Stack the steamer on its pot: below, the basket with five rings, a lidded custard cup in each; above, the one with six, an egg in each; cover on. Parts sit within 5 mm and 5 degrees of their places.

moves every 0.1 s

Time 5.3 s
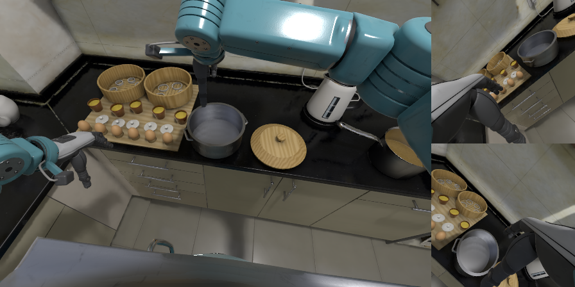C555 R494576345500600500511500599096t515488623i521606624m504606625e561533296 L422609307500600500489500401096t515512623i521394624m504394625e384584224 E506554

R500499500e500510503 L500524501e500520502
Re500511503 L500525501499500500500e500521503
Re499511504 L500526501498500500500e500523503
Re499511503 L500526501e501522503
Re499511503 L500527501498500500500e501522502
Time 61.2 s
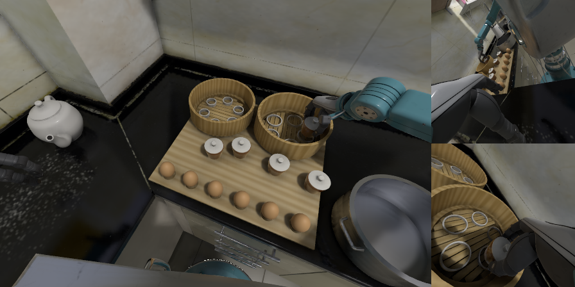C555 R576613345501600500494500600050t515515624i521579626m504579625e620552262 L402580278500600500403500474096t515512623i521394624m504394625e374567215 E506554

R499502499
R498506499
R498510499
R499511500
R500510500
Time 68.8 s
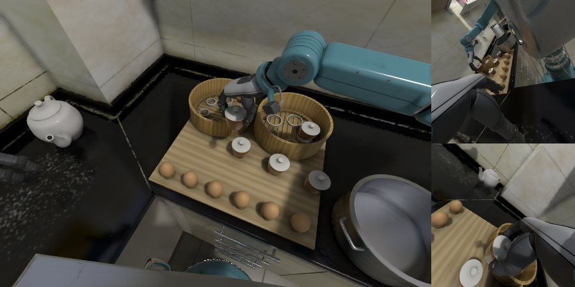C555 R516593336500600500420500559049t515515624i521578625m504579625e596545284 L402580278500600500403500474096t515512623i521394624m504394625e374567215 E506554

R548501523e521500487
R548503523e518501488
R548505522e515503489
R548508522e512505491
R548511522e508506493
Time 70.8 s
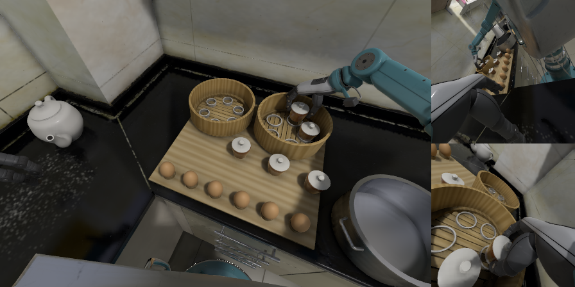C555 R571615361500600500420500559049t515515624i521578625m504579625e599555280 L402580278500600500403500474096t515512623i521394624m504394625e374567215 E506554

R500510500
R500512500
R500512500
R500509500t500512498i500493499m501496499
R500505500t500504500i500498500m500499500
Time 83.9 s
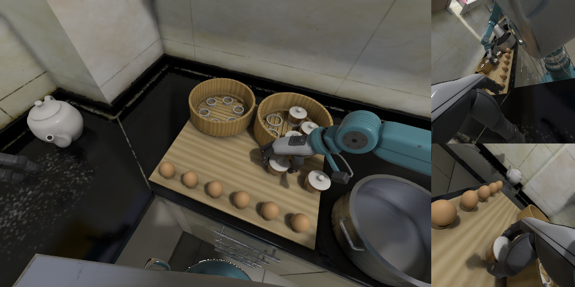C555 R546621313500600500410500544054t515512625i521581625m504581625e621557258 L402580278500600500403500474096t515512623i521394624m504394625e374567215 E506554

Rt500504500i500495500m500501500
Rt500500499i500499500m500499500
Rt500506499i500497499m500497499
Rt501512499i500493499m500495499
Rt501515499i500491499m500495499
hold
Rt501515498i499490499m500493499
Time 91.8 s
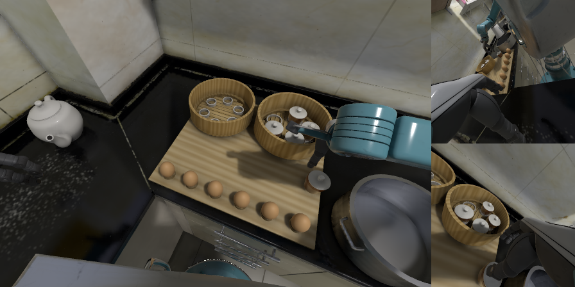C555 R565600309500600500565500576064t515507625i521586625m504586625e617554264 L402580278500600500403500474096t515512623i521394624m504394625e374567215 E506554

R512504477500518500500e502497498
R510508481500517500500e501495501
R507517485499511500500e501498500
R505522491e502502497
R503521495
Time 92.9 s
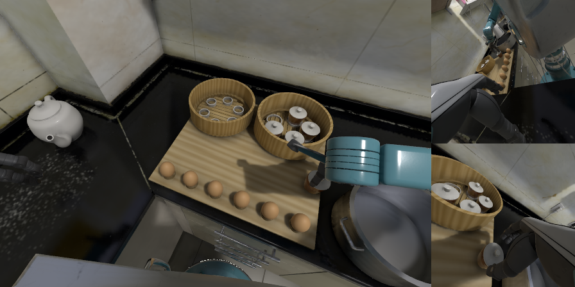C555 R569611300500600500578500562064t515507625i521586625m504586625e619555262 L402580278500600500403500474096t515512623i521394624m504394625e374567215 E506554

R500512500
R500519500
R500522501t500502500i500498500m500498500
R500520500t500503500m500499500
R501515500t500507500i500495500m500497500
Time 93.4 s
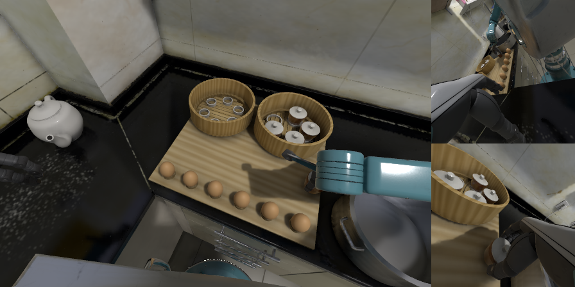C555 R569620301500600500578500562061t515509625i521584625m504585625e618559261 L402580278500600500403500474096t515512623i521394624m504394625e374567215 E506554

R501508500t500500499i500499500m500499500
Rt500505500i500496500m500497500
Rt500498500i500501500m501500500
R500500500t500502500i500498500m500497500
Rt500504500i500495500m500495500
Ri500495500
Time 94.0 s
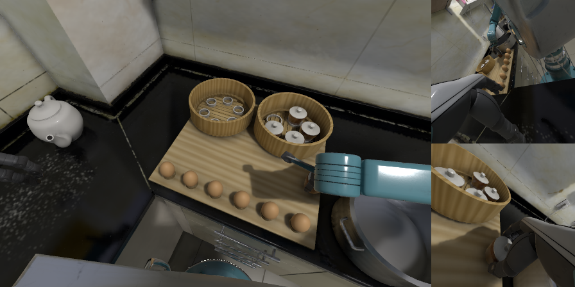C555 R570622301500600500578500563053t515513624i521580626m504581626e617560261 L402580278500600500403500474096t515512623i521394624m504394625e374567215 E506554

Rt500499500i500500499m500495500
Rt500502500i500498500m500499500
Rt500509499i500495499m500498499
Rt501515498i500491499m500497499
Rt501516498i499491499m500496499
Rt501516498i499490499m500494499
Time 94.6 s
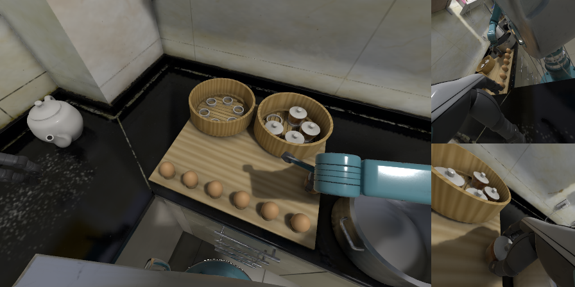C555 R570622301500600500578500562049t515515624i521579625m504579625e617560261 L402580278500600500403500474096t515512623i521394624m504394625e374567215 E506554

hold
Rt501515498i500489499
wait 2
R500496500
R500490500
R500481501e501489503
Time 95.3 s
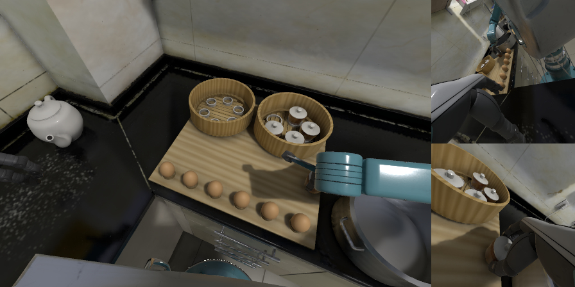C555 R570621300500600500578500562049t515514624i521578625m504578625e618559261 L402580278500600500403500474096t515512623i521394624m504394625e374567215 E506554

R499473503
R497466511
R494462519500499500500e495478515
R492459527e492465522
R491458532500499500500e488455524
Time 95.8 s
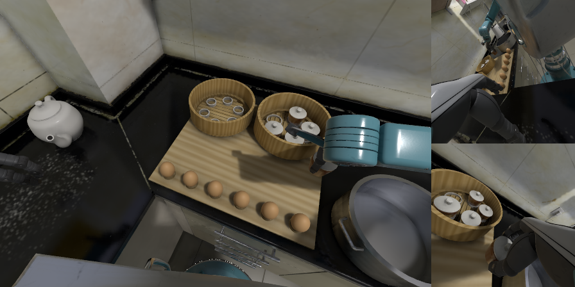C555 R567603308500600500578500563049t515514624i521578625m504578625e616549267 L402580278500600500403500474096t515512623i521394624m504394625e374567215 E506554

R490463538500498500500e485460522
R488469544500498500500e481473521
R486480549500498500500e476486522
R485489552500498500500e473493522
R485494553500497500500e470497522
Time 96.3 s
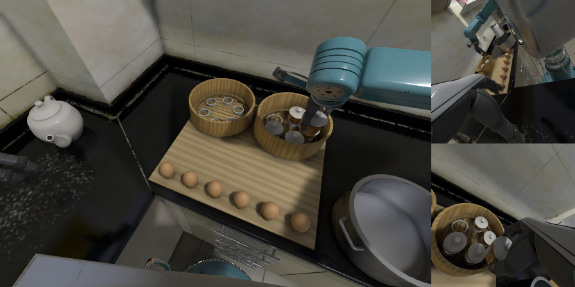C555 R561590331500600499576501565049t515514624i522578625m504578625e606536279 L402580278500600500403500474096t515512623i521394624m504394625e374567215 E506554

R486496554501497500500e469498521
R486498553e467499520
R486500550501498500500e465501518
R488507542501498500500e469508514
R492515532501498500500e475514510
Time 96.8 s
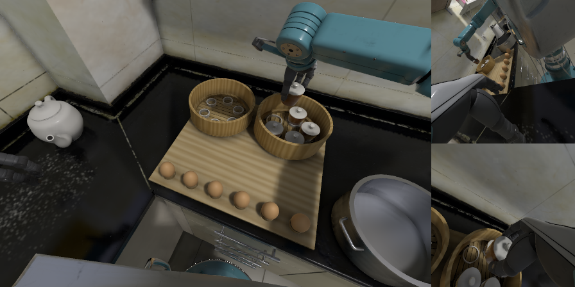C555 R554589357500600499573501568049t515514624i522578625m504578625e588536289 L402580278500600500403500474096t515512623i521394624m504394625e374567215 E506554

R495525520e482517506
R497530512e488516503
R499533505
R500533501
R500532499
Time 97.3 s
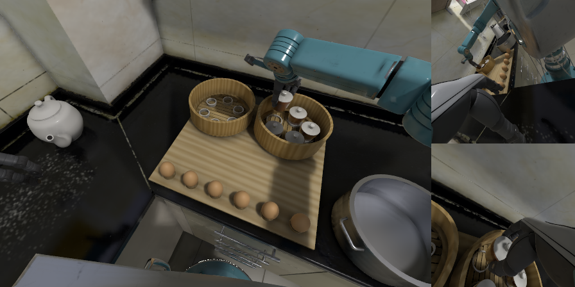C555 R552604363500600500572500569049t515514624i522578625m504578625e582544290 L402580278500600500403500474096t515512623i521394624m504394625e374567215 E506554

R500529499
R500521500
R501513500
hold
R500501500
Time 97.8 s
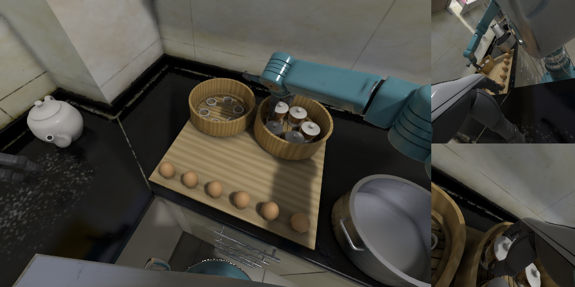C555 R552614363500600500572500569049t515514624i522578625m504578625e580550290 L402580278500600500403500474096t515512623i521394624m504394625e374567215 E506554

hold
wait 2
R500503500
R500506500
R500510500
R500512501
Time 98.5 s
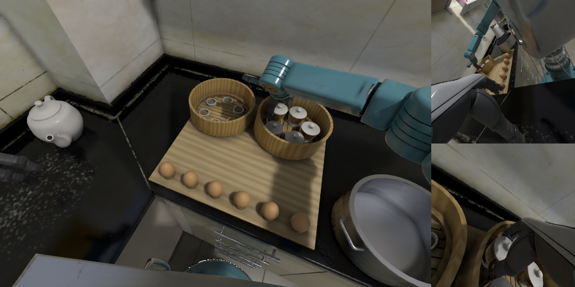C555 R552615363500600500572500569049t515514624i522578625m504578625e580551290 L402580278500600500403500474096t515512623i521394624m504394625e374567215 E506554

R500512500
R500509500t500512499i499492499m501496499
R500505500t500504500i500497500m500499500
Rt500499500i500501500m500501500
Rt500499500i500502500
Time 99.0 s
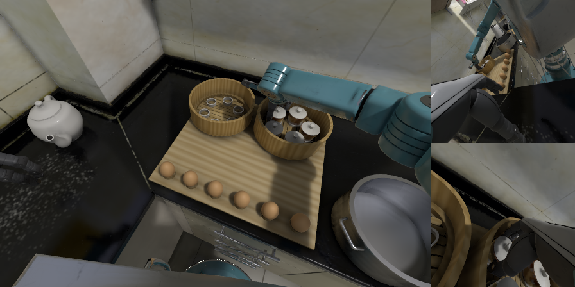C555 R552620363500600500572500569051t515513624i521579626m504579626e579553290 L402580278500600500403500474096t515512623i521394624m504394625e374567215 E506554

Rt500499500i500502500m500502500
Rt500498500i500502500m500503500
Rt500495500i500505500m500506500
Rt500496500
Rm500503500
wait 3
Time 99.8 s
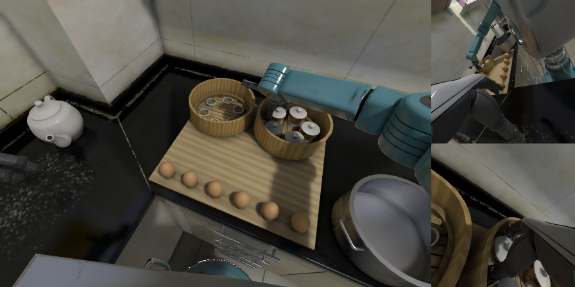C555 R552620363500600500572500569062t515508624i521585626m504585625e579554290 L402580278500600500403500474096t515512623i521394624m504394625e374567215 E506554

R500495500
R500489500e502491501
R500479500e505485502
R500470500
R500465500
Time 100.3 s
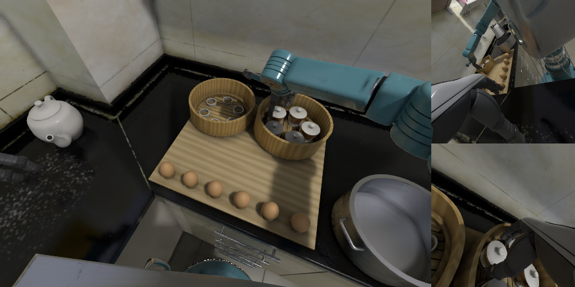C555 R552610363500600500572500569062t515508624i521585626m504585625e581548290 L402580278500600500403500474096t515512623i521394624m504394625e374567215 E506554

R500465500
R500474500
R500484500
R500493500
R500498500
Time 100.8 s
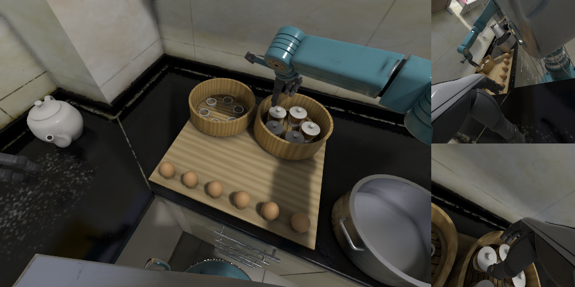C555 R552600363500600500572500569062t515508624i521585626m504585625e582543290 L402580278500600500403500474096t515512623i521394624m504394625e374567215 E506554

hold
hold
B500500497
B500500488
B499500474
B499500460
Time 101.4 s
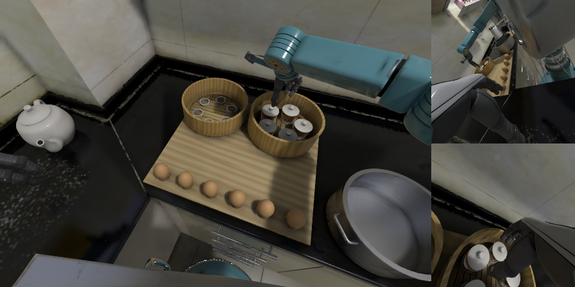C555 R552600363500600500572500569062t515508624i521585626m504585625e581543292 L402580278500600500403500474096t515512623i521394624m504394625e374567213 E506554

B499500449
B499500440
B499500433
B499500428
B499500426
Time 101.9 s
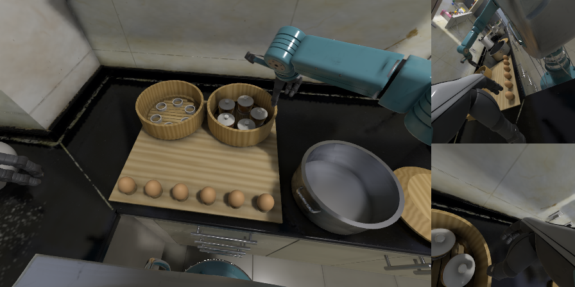C555 R552600363500600500572500569062t515508624i521585626m504585625e580543293 L402580278500600500403500474096t515512623i521394624m504394625e373567212 E506554

B499500426
B499500429
B499500435
B499500444
B500500454
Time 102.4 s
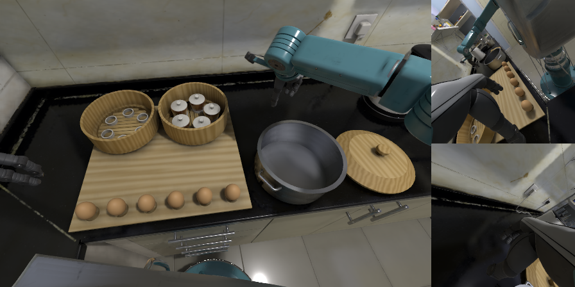C555 R552600363500600500572500569062t515508624i521585626m504585625e581543292 L402580278500600500403500474096t515512623i521394624m504394625e373567213 E506554

B500500466
B500500479
hold
hold
hold
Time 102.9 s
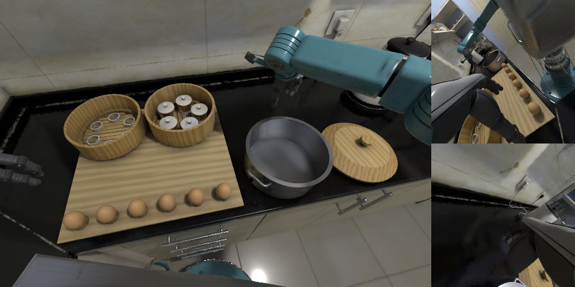C555 R552600363500600500572500569062t515508624i521585626m504585625e582543290 L402580278500600500403500474096t515512623i521394624m504394625e374567215 E506554

hold
hold
hold
Le503508505
Le506516510
Le507518513
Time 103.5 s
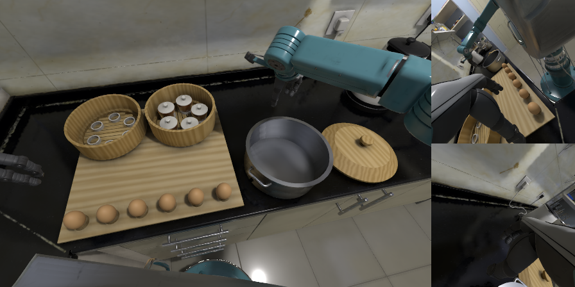C555 R552600363500600500572500569062t515508624i521585626m504585625e582543290 L402580278500600501403500474096t515512623i521394624m504394625e375571217 E506554

Le508519514
Rt500502500i500498500m500498500 Lt500498501i500502501m500502500e508517514
R496500499500495499500t500508500i500492500m500492500 L501501502t500493501i500507501m500508500
R491500498499490498500t500512500i500488500m500488500 L502501505500501500500t500489501i500511501m500512500
R486499498499486497500t500511500i500488500m500488500 L505502509501502500500t500488500i500513500m500512500e496494503
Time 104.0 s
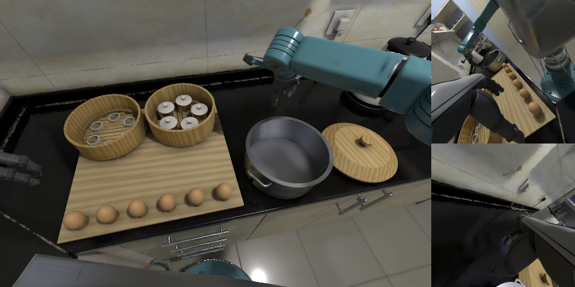C555 R551600362501600500569500572053t515512625i521580626m504581626e583543290 L403580279500600500403500474093t515507624i521400626m504399625e377576223 E506554

R484499498499483496500t500510500i500488500m500487500 L507503515503503500500t500488500i500511500m500512500
R482500497499482496500t500510500i500494500m500494500 L510505520503504500500t500488500i500511500m500512500
R482500497499482496500t500503500i500495500m500495500 L512505526504504500500t500486500i500512500m500512500
R482499497499482496500t500504500 L514506530505505500500t500487500i500511500m500512500
R483499497499481496500t500502499i500497499m500498499 L515507532505505500500t500489500i500512500m500512500
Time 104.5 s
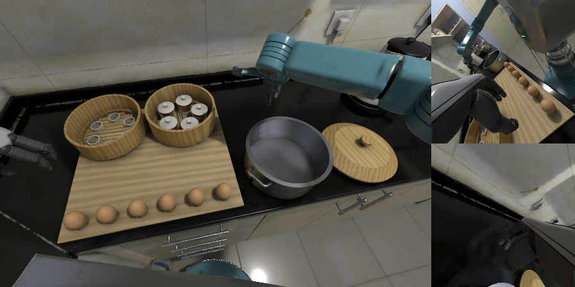C555 R542600361509600499541497591026t515525625i521566626m504567626e582542290 L408582291500600506402501481050t515485624i521421625m504420625e374572229 E506554

R483500497499481497500t501507499i499495499m500497499 L516507533505506500500t500491500i500512500m500512500
R483500497498482497500t500502500i499500500m500499500e499495501 L516507534506506500500t500491500i500511500m500511500
R483500497498482496500i500501500 L516507534506506499500t500492500i500506500m500505500
R482499497499482496500 L516507534506506499500t500497500i500503500m500503500
R482499496499482496500t500499500 L516507534506506499500
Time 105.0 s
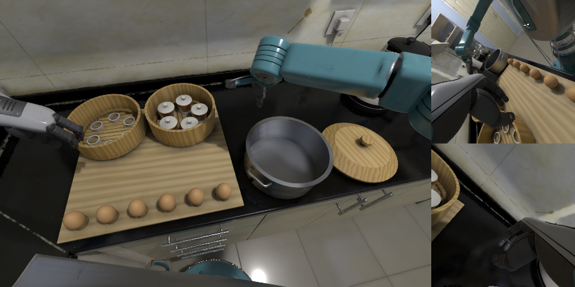C555 R533600359516599501509498600021t515529624i521565625m504565625e582541291 L416586308501599515400502492025t515473624i521434626m504433625e371564241 E506554

R483499497499482496500 L516507534506506499500t500497499i500504499m500503499
R483500497499482497500 L516507534506506500500t500499500i500500499m500501500
R483500497499482497500 L515507534506505500500t500497500i500502500m500501500
R483500496500481496500 L516507534506505499500t500494498i500503499m500502499
R483500496501481496500e498495501 L517507534505506499500t500499500i500499500m500499500
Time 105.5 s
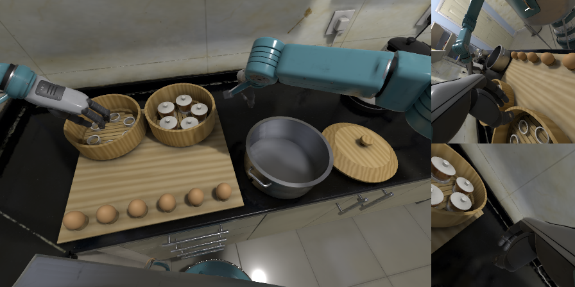C555 R524599358522597506476499597022t515528624i521565625m504565625e580540291 L424590326504597524400503503019t515470624i521437625m504436625e374563256 E506554

R483500496502482497500 L517507534505507500500t500502500m500499500
R483499496503482498500 L516507534506506500500t500503501i500497501
R483499496503482498500 L516507534506506500500
R483500496503482497500 L516507533506506500500
R483500496502482497500 L516507534505505500500
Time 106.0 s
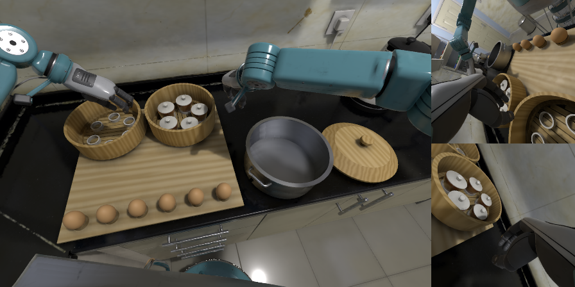C555 R516599356523595518446497584022t515528624i521565625m504565625e580539291 L433594344507595532401503515022t515472624i521435625m504435625e387569272 E506554

R483500496503481497500 L515507533505505500500
R483499496503481497500 L516507533506506500500
R484500495503482497500e497496501 L515507533506506500500
R484500496503482498500e496495501 L514507530505505500500
R484500496503482498500 L512506526504504500500
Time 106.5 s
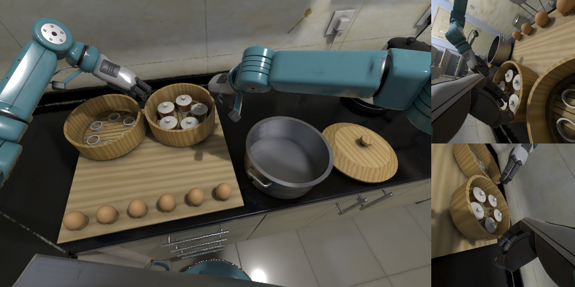C555 R507599354520593531421497561022t515528624i521565625m504565625e579538292 L441598362511592539403501525022t515472624i521435625m504435625e400569286 E506554

R484500496502482497500 L509507520504503501500
R484500496502482497500 L507509514503502500500
R485501497503482497500 L503509508
R487502497503483497500 L501507503
R491505498502488498500 L500504500
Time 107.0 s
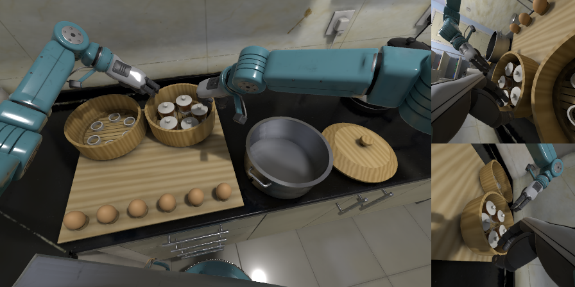C555 R499600353514590541406500533022t515528624i521565625m504565625e576537292 L444602368513590542404500528022t515472624i521435625m504435625e406568290 E506554

R494508499
R497508499
hold
L500500500
hold
hold
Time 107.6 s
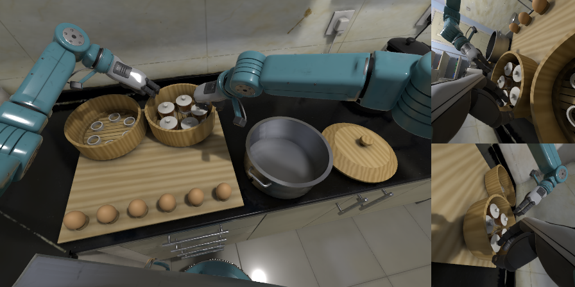C555 R497602353512590542404500529022t515528624i521565625m504565625e575539293 L444602368513590542404500528022t515472624i521435625m504435625e406569290 E506554

R500505500 L500505501
R500510500 L499510501
R499516501 L499517500
R499518501t500503500i500499500m500497500 L499519500t500497500i500503500m500502500
R499517500t500504499m500499499 L500518501t500496499i500503499m500501500
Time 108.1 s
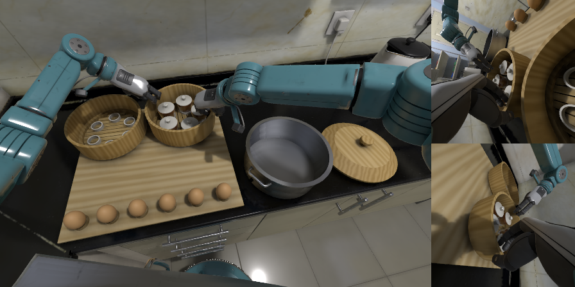C555 R497608353513590542404500529021t515529624i521565625m504564625e574542293 L443608368513590542404500528021t515471624i521435625m504435625e407570290 E506554

R500513500t501513496i500493498m500496498 L500513500t501486497i500509498m500504499
R500508500t500501500i500498500m500499500 L500507500t500499500i500501500m499500500
Rt501507498i500496499m500497499 L500502500t501492498i500506499m500503499
Rt502514495i499492497m501494498 Lt501485494i499511496m500506498
Rt502519493i499489496m501493498 L500500500t501485495i499510496
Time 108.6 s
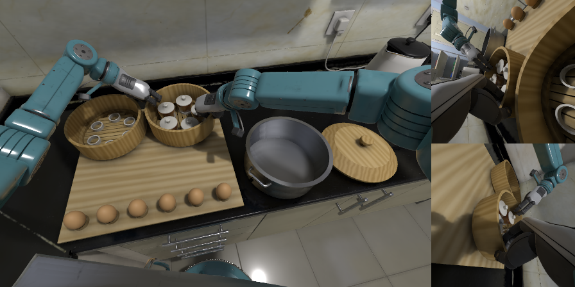C555 R497612353513590542404500529004t516539622i521557623m504558623e573545292 L443612369513590542404500528004t516461622i521444624m504441623e408571289 E506554

Rt502520492i499489496m500494498 Lt502480492i499512495m500507498
Rt502521490i500489495m500494497 Lt503478490i500515494m500505498
Rt503523489i500487495m500492497 Lt503476489i500517493m501506498
hold
Lt502476488i497517492m500506498
Rt503523489 Lt502475488
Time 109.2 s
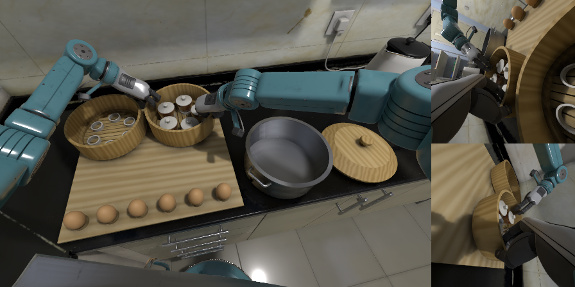C555 R497612353513590542404500529002t516540622i521555623m504557624e573545292 L443611369513590542404500528001t517460622i524444624m505444623e408571289 E506554

hold
R499497500 L501498500
R499493500 L501494500
R499485499t503525488i499486494m501491496e502488501 L501485500
R499474499e503481501 L501474500
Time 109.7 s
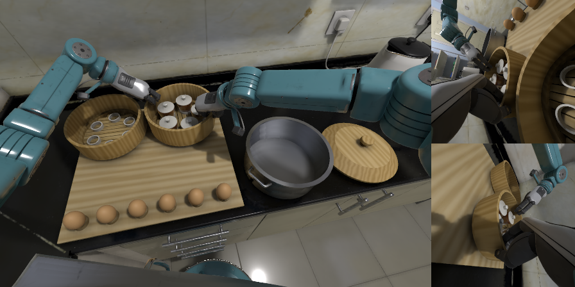C555 R497610352513590542404500529002t516540622i522556623m504557624e574543292 L443610368512590541404500528001t516460622i519444624m504444623e407571289 E506554

R504470497 L506470497
R512470493 L514472492
R521473488 L523474487
R528473484 L529474483
R532473482 L533475481
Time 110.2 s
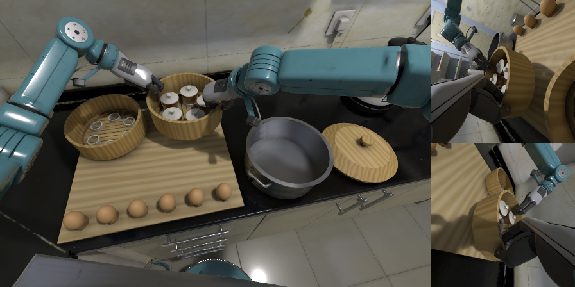C555 R503598349513590542404500529001t517540622i522555623m505557624e584535290 L450598365512590542404500528001t516460622i519444624m504444623e406570289 E506554

R534473481 L535476480
R535474481e535481482 L536476480
R535475480e535482479 L536477480
R536478479e535485476 L537480479
R537481479e534490474 L538482479
